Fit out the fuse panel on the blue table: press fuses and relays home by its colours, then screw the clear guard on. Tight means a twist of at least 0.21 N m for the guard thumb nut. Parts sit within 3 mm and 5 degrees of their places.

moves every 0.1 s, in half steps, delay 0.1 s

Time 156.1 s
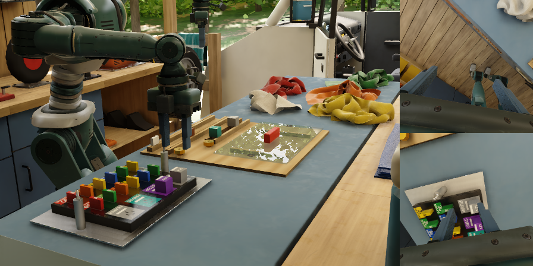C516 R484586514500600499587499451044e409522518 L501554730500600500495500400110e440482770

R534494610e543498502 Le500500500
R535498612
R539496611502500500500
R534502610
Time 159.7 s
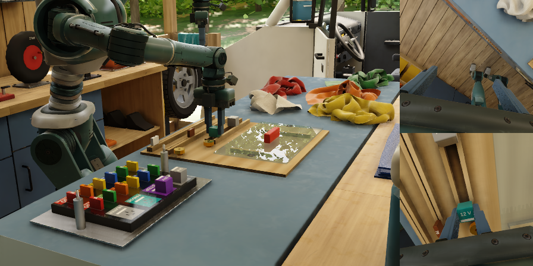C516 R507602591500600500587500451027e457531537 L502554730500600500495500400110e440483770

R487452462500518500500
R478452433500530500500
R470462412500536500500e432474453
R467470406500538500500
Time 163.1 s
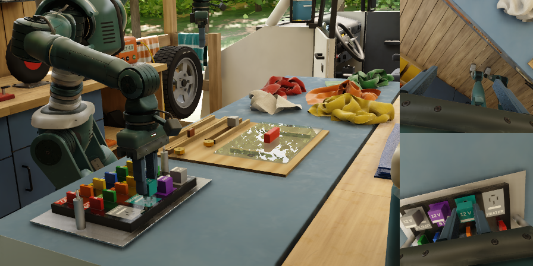C516 R470597477500600499452499413027e409524518 L501554730500600500495500400110e440483770

R498520500
R500524500
R500532500
R500538500
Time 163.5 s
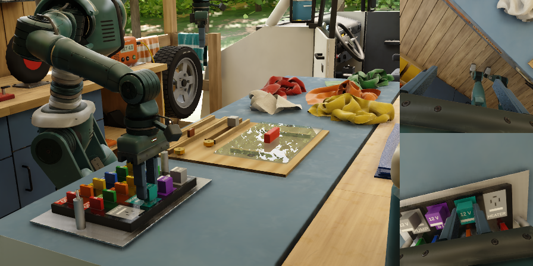C516 R470600477500600499451499413027e410524518 L501554730500600500495500400110e441482770

R500540500
hold
R500532500
hold
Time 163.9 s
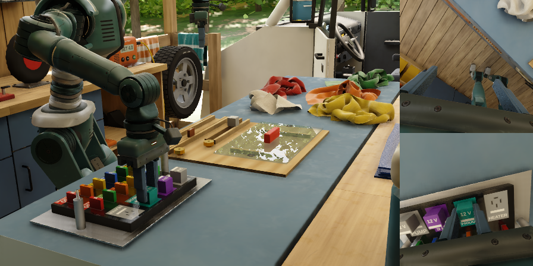C516 R470602477500600499451499413027e411524518 L501555731500600500495500400110e440482770

hold
R500514500
R500500500
R500496500
hold
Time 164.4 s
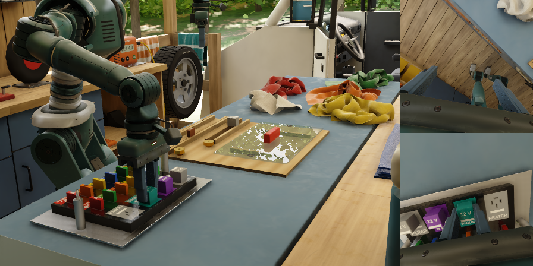C516 R470602477500600499451499413027e410524518 L501554730500600500495500400110e440482770

hold
hold
R500496500500498502517
hold
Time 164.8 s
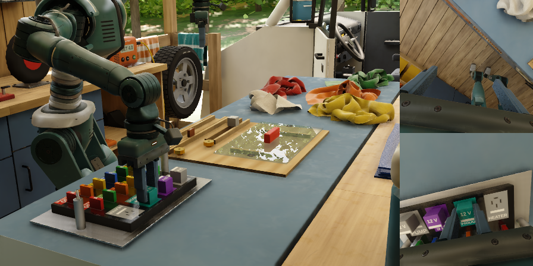C516 R470602477500600499451499413027e410524518 L502554730500600500495500400110e440482770

hold
hold
R500498500
R500482500
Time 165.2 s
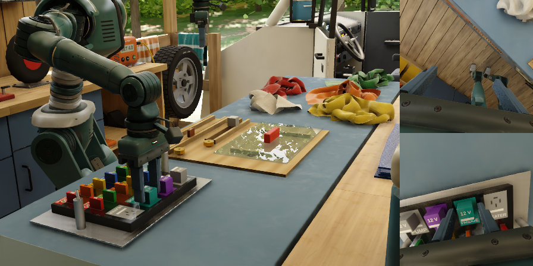C516 R470601477499600499452499412044e411524518 L502554730500600500495500400110e440482770

R501462504
R509450525
R519450549
R530458574
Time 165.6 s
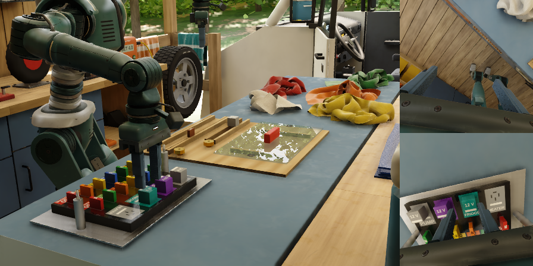C516 R471593480499600499452499412044e408523518 L501554730500600500495500400110e440482770

R535470591
R539480603
R541484604502500500500
R541488604
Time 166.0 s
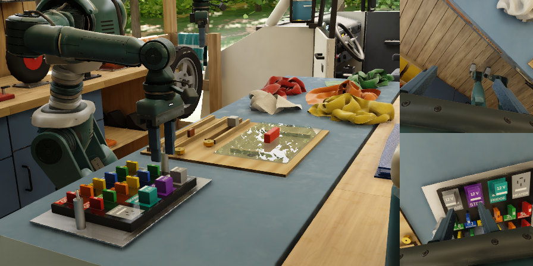C516 R478587500499600499452499412044e406522518 L501554730500600500495500400110e440482770

R543492604
R542494606
R542494606
R541496604e550498505 Le498500500
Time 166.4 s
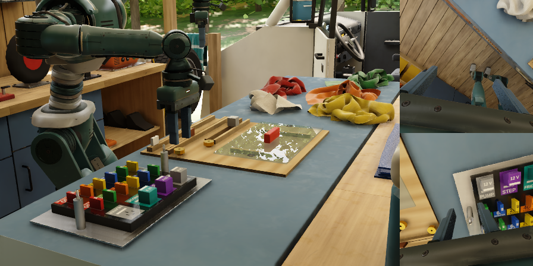C516 R487585522499600500452499412044e411522518 L501554730500600500495500400110e440482770

R543498604
R543496604
R542502606
R542502606
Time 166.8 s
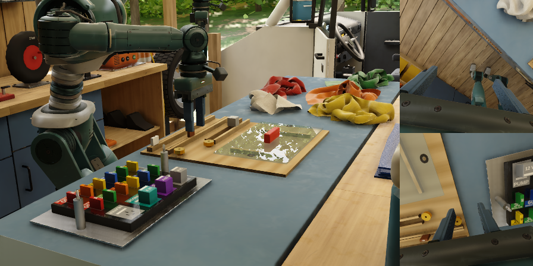C516 R495584544499600500452500412044e422522519 L501554730500600500495500400110e440482770

R542502606
R541504604
R541504604
R542506606e583498544
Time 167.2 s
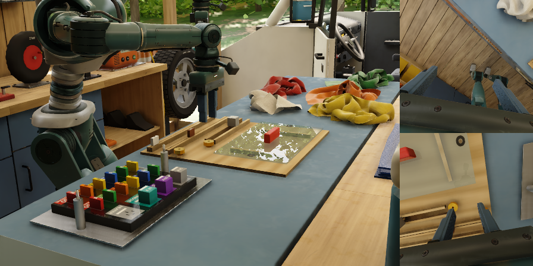C516 R503585566499600500452500412044e438524524 L501554730500600500495500400110e440482770

R542508606
R541510604
R541512604
R541514604
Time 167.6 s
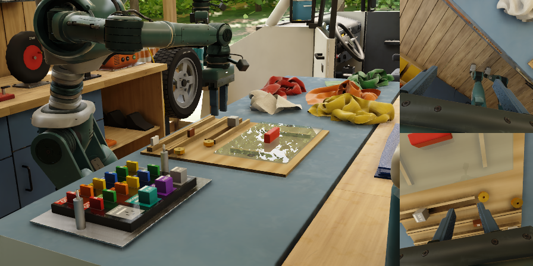C516 R511587588499600500452500412044e455524535 L501554730500600500495500400110e440482770

R541516604
R541522600
R537528591
R526534566
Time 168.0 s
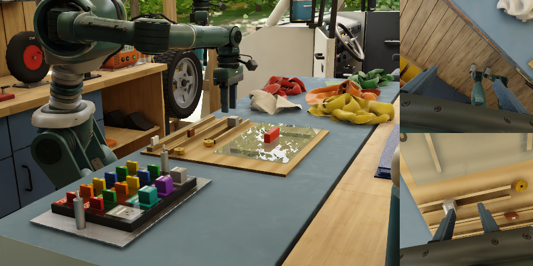C516 R520591610499600500452500412044e470527551 L501554730500600500495500400110e440482770

R515532540
R507520517
R503508506
hold
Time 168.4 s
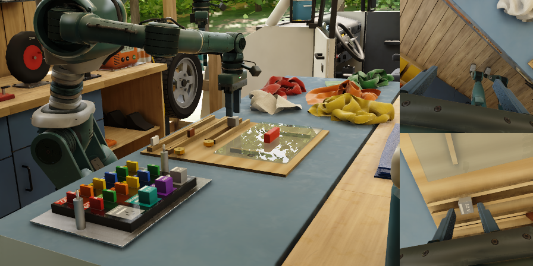C516 R523596618499600500452500412044e475530560 L502554730500600500495500400110e440482770

hold
R500510500500502498500
R500522500
R498532500
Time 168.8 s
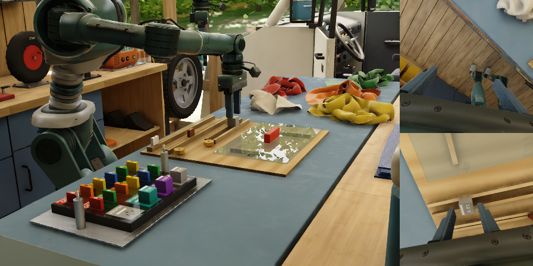C516 R523598618500600500451500413044e475531560 L501554730500600500495500400110e440482770

R500534500
R500524500
hold
hold
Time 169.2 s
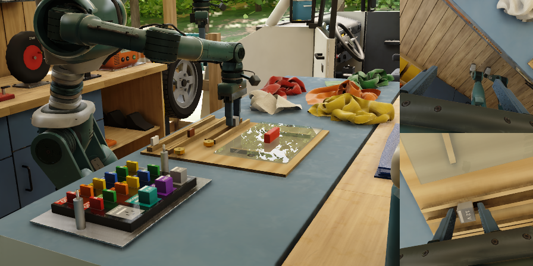C516 R522603618500600500451500413044e475534561 L502554730500600500495500400110e440482770

R500500500500500500460
R500500500500500500460
R500500500500500500460
hold
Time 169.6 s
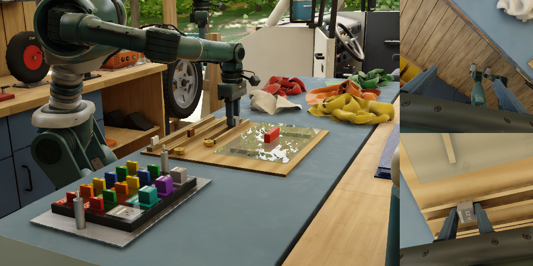C516 R522603618500600500451500413028e475534561 L501554730500600500495500400110e440482770

hold
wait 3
R500494498
R499476492500496500500
R495458483500492500500
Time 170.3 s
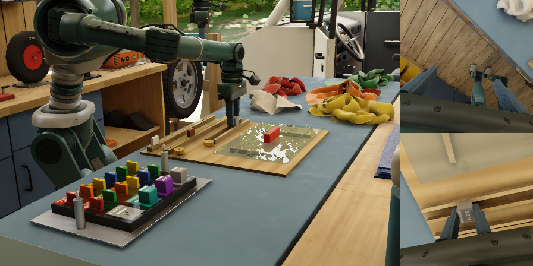C516 R522603618500600500452500412027e475534561 L502554730500600500495500400110e440482770

R482454455500484500500
R468456427500476500500e459466430
R460464406500472500500
R459470400500472502500
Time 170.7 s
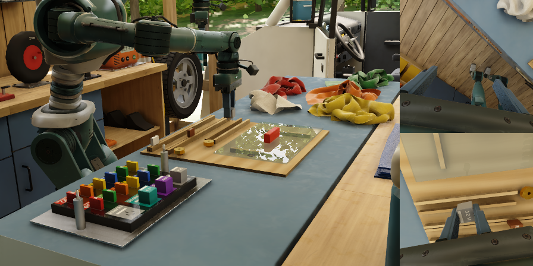C516 R518593606501600500464501407027e470528552 L502554730500600500495500400110e440482770

R457476398498470502500
R457478396498470500500
R457482396500470500500
R459484396500470502500
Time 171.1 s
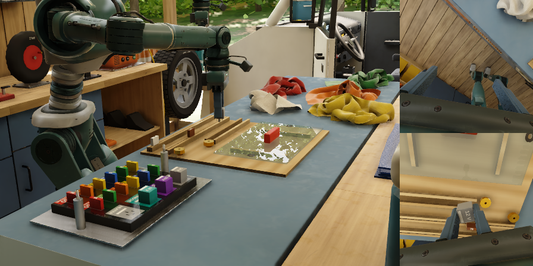C516 R509588585501600500484500401027e456525536 L502554730500600500495500400110e440482770

R459486396500470502500
R457488396498470500500
R457488396498472500500
R457490396500470500500
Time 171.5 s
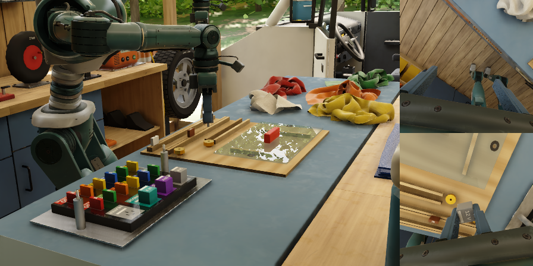C516 R501585563500600500506500400027e439523525 L502554730500600500495500400110e440482770

R457492396500470502500
R457494396500470502500
R457494396500470500500
R456494394500470500500
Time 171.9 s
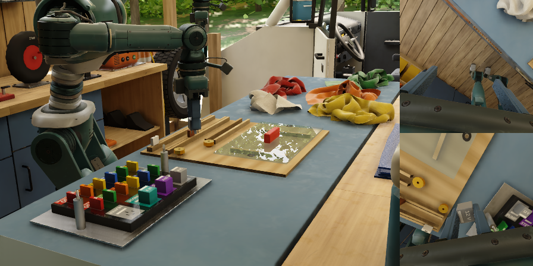C516 R492584541500600501527501404027e422523519 L501554730500600500495500400110e440482770

R457496396498470500500
R457498396498470500500
R459500396500470500500
R459502396500470500500
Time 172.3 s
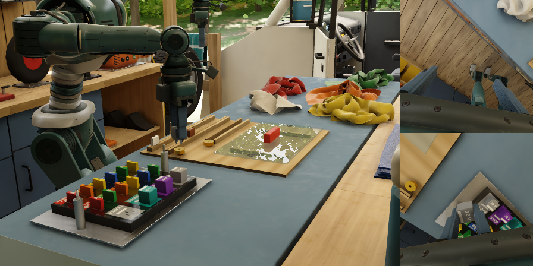C516 R484583519500600500547500412027e410522518 L502554730500600500495500400110e440482770

R457504396500470500500
R457506396498470500500
R457508396498470500500
R459512398500468500500
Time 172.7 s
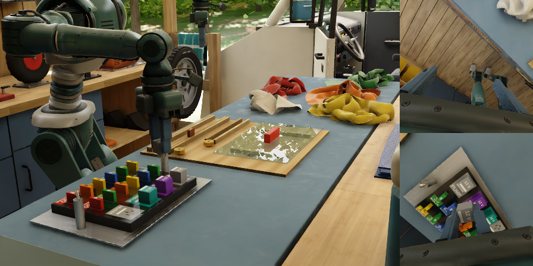C516 R475584496499600500564500423027e404521518 L501554730500600500495500400110e440482770

R459516398500468500500
R459522400500470500500
R460532406498470500500
R466542415498472500500
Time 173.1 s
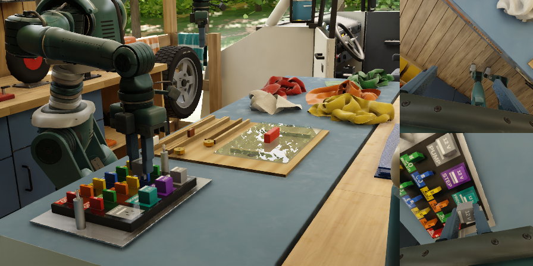C516 R467588475499600501579501439027e405522518 L501554730500600500495500400110e440482770

R477546441498478500500
R488542468498484500500
R496524487
R499508496
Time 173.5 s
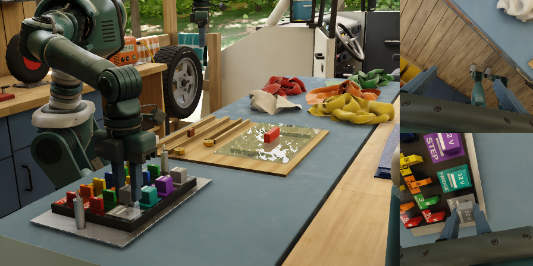C516 R462597464498600499587501451027e412524518 L502554730500600500495500400110e440482770

hold
hold
R502506500502498498500
R502512500
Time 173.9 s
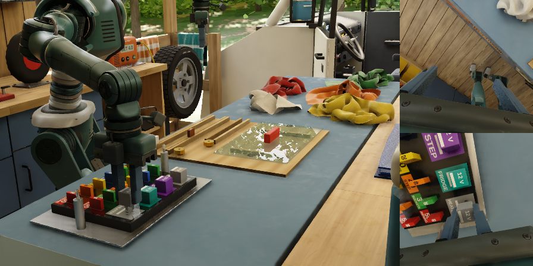C516 R462597464499600499587501452027e413525518 L501554730500600500495500400110e440482770

R502516502
R500518500
R500522500
R500532500
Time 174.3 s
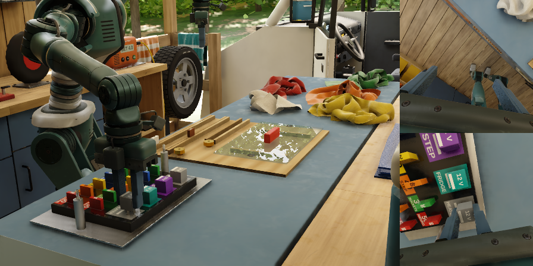C516 R463599464500600500588500452027e414525518 L501554730500600500495500400110e440482770

R500542500
R500552500
R500554500
hold
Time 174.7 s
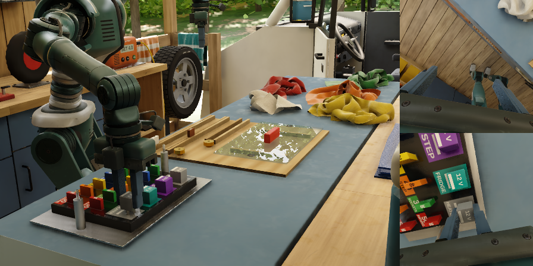C516 R463599464501600499587499451027e416526518 L501555731500600500495500400110e441482770

R502512491502500500500
hold
hold
hold
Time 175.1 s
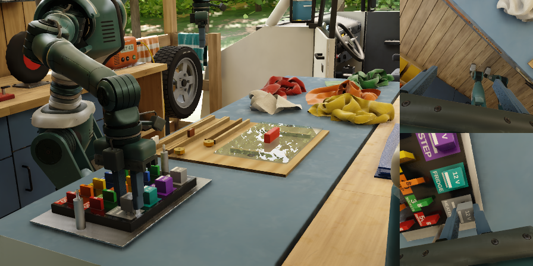C516 R463599463501600500587499451027e415526518 L501555730500600500495500400110e440482770

hold
R500510500
R500508500
R500506500
R500504500
R500502500
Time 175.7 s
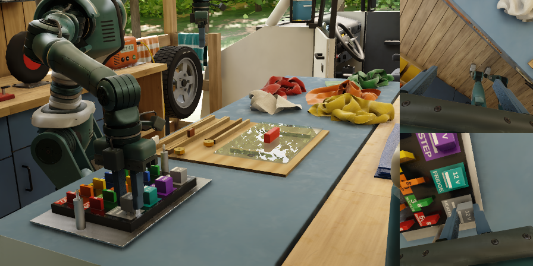C516 R463599463501600500587499451027e415526518 L501554730500600500495500400110e440482770

R500500500
R498498502500500502500
R499494504498498502500
R499490506498498502500
R499490504
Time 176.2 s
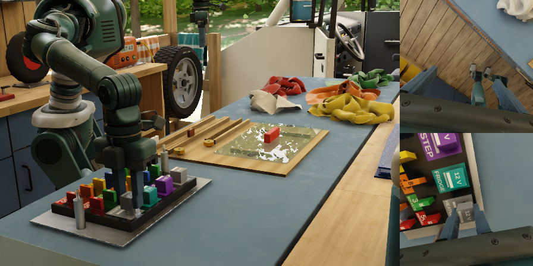C516 R463599463500600499588500452027e415525518 L502554730500600500495500400110e440482770

R498494502 L500502500
hold
hold
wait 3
R500502502
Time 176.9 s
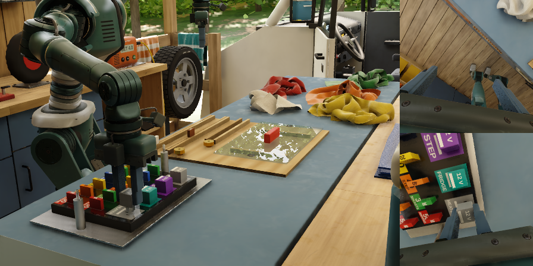C516 R463597464499600499588500452027e413525518 L501554730500600500495500400110e440482770

hold
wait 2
R500502500
R498506498
R498512498500502500500
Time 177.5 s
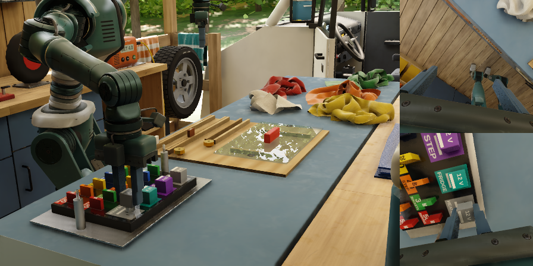C516 R463598464499600499588500452027e413525518 L501555730500600500495500400110e440482770

R500518500
R500522500
R500528500
R500534502
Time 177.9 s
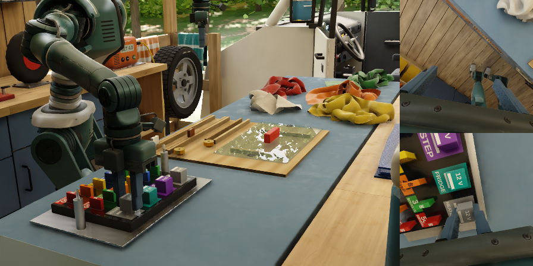C516 R462600464500600499587500451027e414526518 L501554730500600500495500400110e440482770

R500538502
R500538502
hold
hold
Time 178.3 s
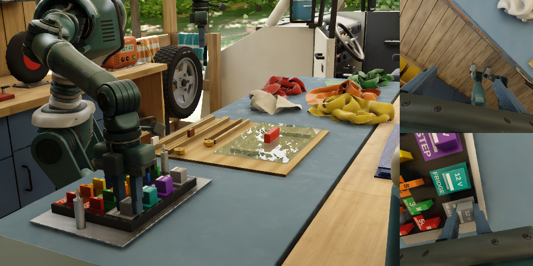C516 R462602464501600499587499451027e415526518 L501555731500600500495500400110e441482770

R500514502
R500500502
R500496502
hold
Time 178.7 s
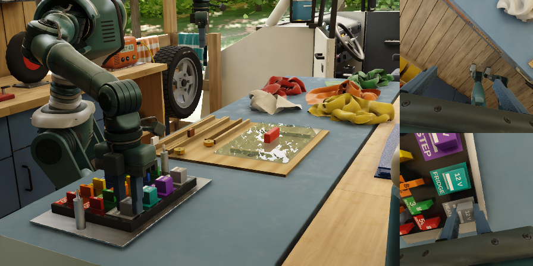C516 R462602464500600499587500451027e414526518 L501555730500600500495500400110e440482770

hold
R500496502500498500517
hold
R500496500
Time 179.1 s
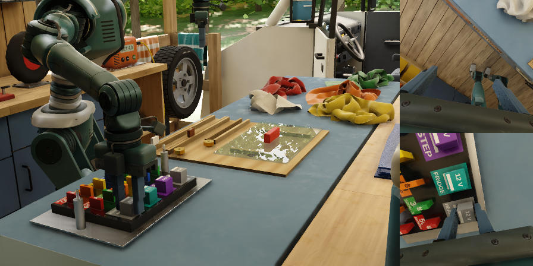C516 R463602464500600499588500452037e414526518 L501554730500600500495500400110e440482770

hold
R500498500
R500480500
R503460504
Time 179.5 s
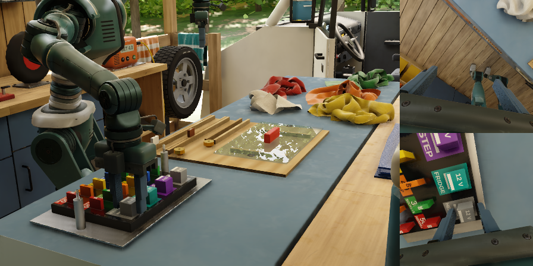C516 R462601464500600499588500452044e414526518 L502554730500600500495500400110e440482770

R516450521
R532450543
R551458566502500502500
R561468580
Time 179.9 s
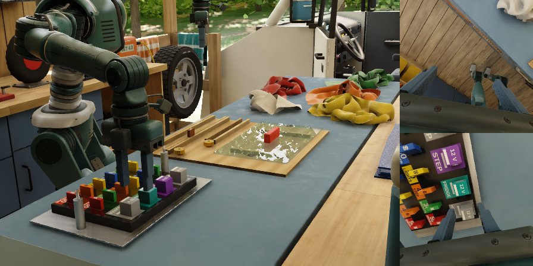C516 R467591470500600499588500452044e410523518 L501555730500600500495500400110e440482770

R569480589
R569486589500500500497
R571488591
R571490591
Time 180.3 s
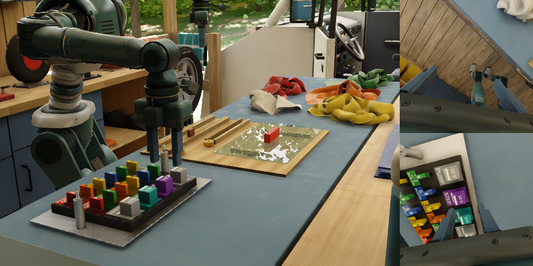C516 R481586488500600500588500452041e412523518 L501555730500600500495500400110e440482770

R571492591
R571496591e548502505
R570498591e552500509
R571498591
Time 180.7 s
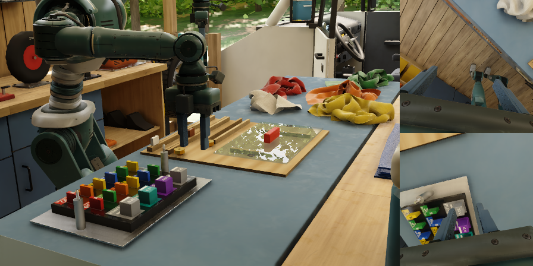C516 R496585508500600500588500452041e420524519 L502554730500600500495500400110e440482770

R570500591500500500497
R571500591
R571502591
R571502589
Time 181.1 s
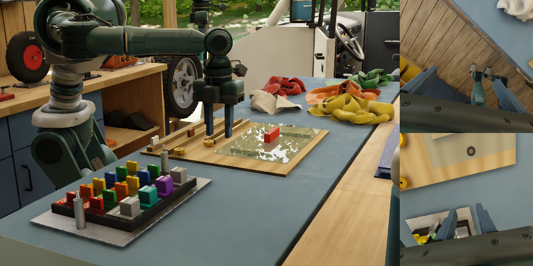C516 R510585527500600500588500452038e433525522 L501555730500600500495500400110e441482770

R570504591
R570506591
R571510591
R571512591
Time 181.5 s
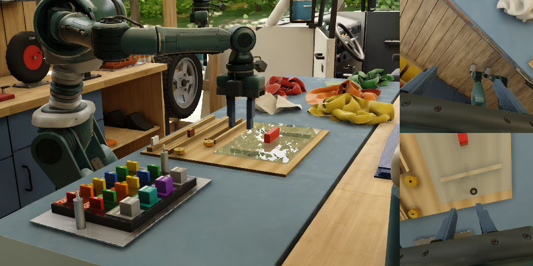C516 R524586546500600500588500452038e449527530 L501555730500600500495500400110e441482770

R570514591e570502562
R569518589
R566522585
R561530578
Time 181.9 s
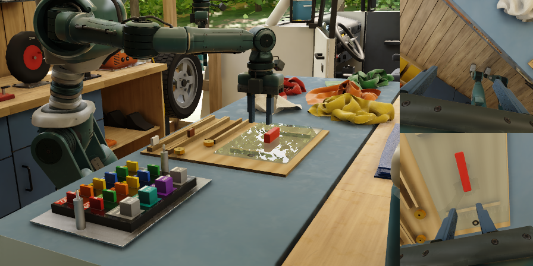C516 R539589565500600500588500452038e464528544 L501554730500600500495500400110e440482770

R545534557
R527534536
R511522516
hold
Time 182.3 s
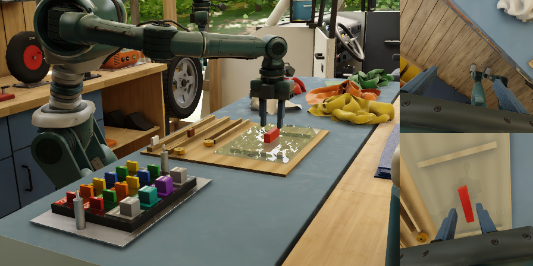C516 R547596577500600500588500452038e474531558 L502555730500600500495500400110e441482770

hold
hold
hold
R501512496
R499522494500502498500
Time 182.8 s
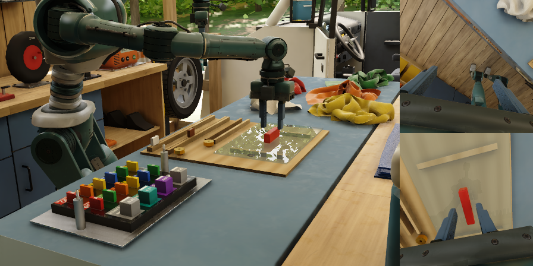C516 R547596577500600500588500452038e474532559 L501555730500600500495500400110e441482770

R499530496
R500530498
R500522500
hold
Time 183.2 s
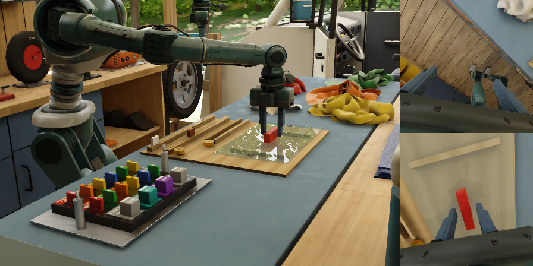C516 R547602576501600500587499451038e474534559 L501555730500600500495500400110e441482770

hold
R500500500500500500462
hold
hold
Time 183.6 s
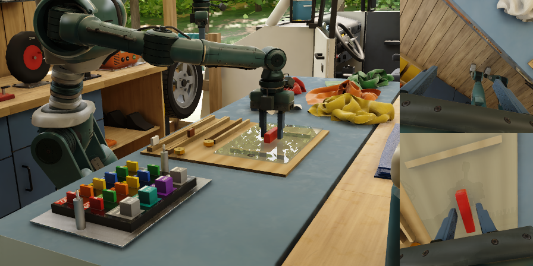C516 R547603576501600500587499451035e474535559 L501555730500600500495500400110e441482770

hold
hold
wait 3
R500494500
R495474495
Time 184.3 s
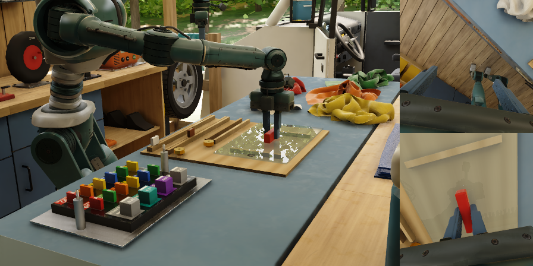C516 R547603576501600500587499451018e474535559 L501555730500600500495500400110e441482770

R485452486
R463438466500500500500
R442438448
R427444432
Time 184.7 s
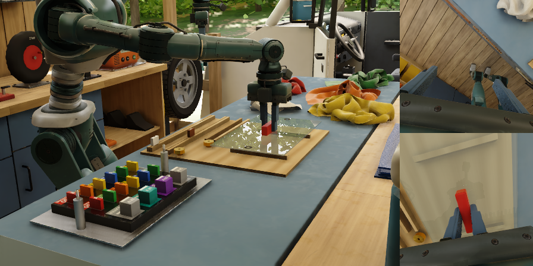C516 R543595573501600499587499451018e471531553 L502555730500600500495500400110e440482770

R420454427
R417462424
R415468424
R413472422
